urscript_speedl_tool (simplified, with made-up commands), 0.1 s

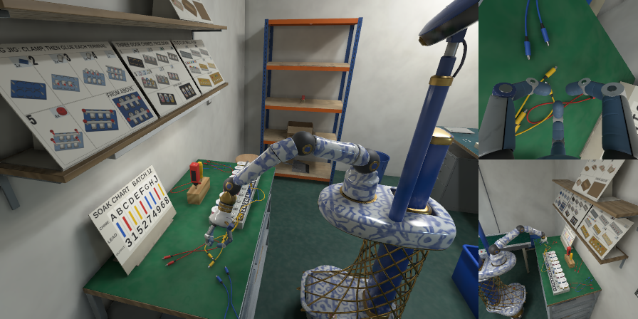R -107 759 770, -31 86 -41, -95 -26 17, 26, tips 0 -21 133, 18 11 133, -19 11 132. Base. Camera 837, 0 43 90, 100 0 0

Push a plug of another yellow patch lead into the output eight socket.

speedl(in_tool([-0.006, -0.018, 0.057, 0.04, 0.02, -0.07]), a=5)
rq_move(207)
set_thumb([0.000, 0.000, 0.000])
set_index([0.000, 0.000, 0.000])
set_middle([0.000, 0.000, 0.000])
set_base([0.000, 0.000, 0.00])
